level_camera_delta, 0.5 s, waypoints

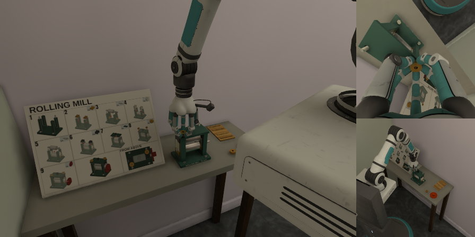R 19 411 685, 0 100 0, -96 0 -28, 20, tips 0 -17 147, 17 -7 146, 11 15 147, -10 15 146, -17 -6 146. Base. Camera 1364, 0 46 89, 100 0 0

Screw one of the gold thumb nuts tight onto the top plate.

R500500500500620499486t500517490i479508487m485480485r512482487l522507486 B500500500
